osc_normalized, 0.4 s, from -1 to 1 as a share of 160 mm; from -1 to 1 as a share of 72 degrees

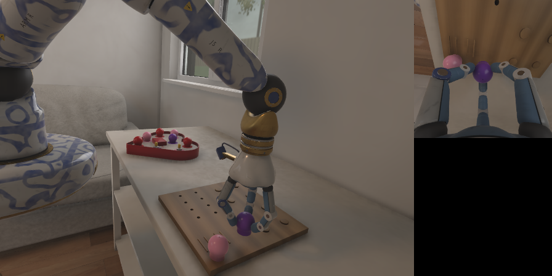R 527 -265 74, 1 1 -100, 98 -20 1, 34, tips 0 -25 146, 21 12 146, -21 12 146. Camera 287 -603 352, 36 89 -27, 93 -36 8

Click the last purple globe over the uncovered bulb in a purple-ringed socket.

[-0.059, 0.384, 0.245, 0.000, 0.000, 0.000, 0.73, 0.000, 0.000, 0.000, 0.000, 0.000, 0.000, 0.000, 0.000, 0.000]
